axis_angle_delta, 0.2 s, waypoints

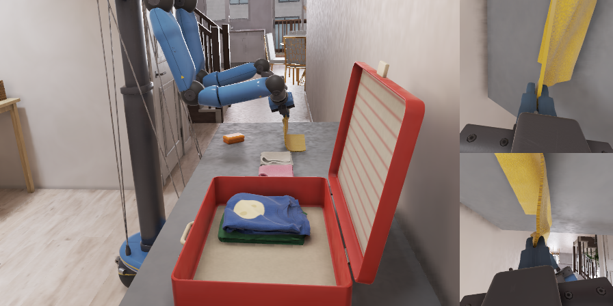R 542 -76 158, 19 72 -67, -97 3 -24, 3. L 551 135 139, 52 0 -85, -85 0 -52, 7. Base. Camera 529 -1787 574, -13 94 -32, 99 12 -4

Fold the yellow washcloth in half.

right position: -2.1 -0.1 -1.8; rotation: -0.30 -0.90 0.30 1.6; gripper: 0.0
left position: -2.0 0.0 -1.8; rotation: 0.30 -0.95 0.01 0.7; gripper: 0.0
base: 0.0 0.0 0.0
